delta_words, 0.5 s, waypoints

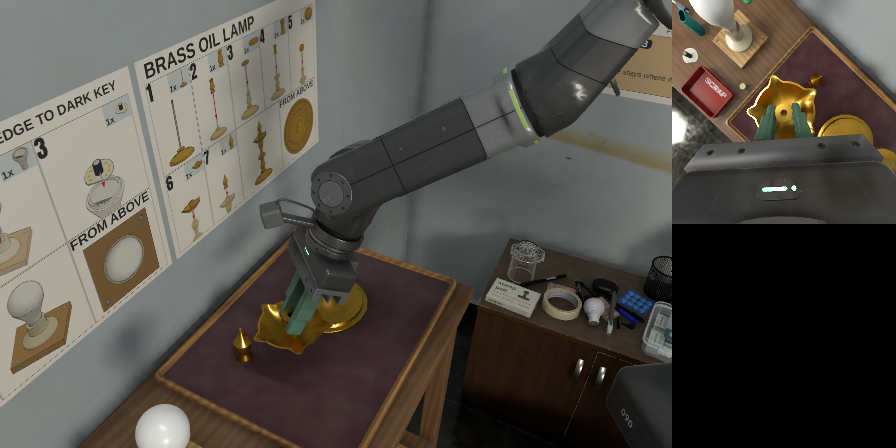R -60 549 537, -41 90 -14, -33 0 94, 22. Camera 693, 0 59 81, 100 0 0

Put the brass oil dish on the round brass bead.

R right 20 up 145 away 80 ccw 19 close 22
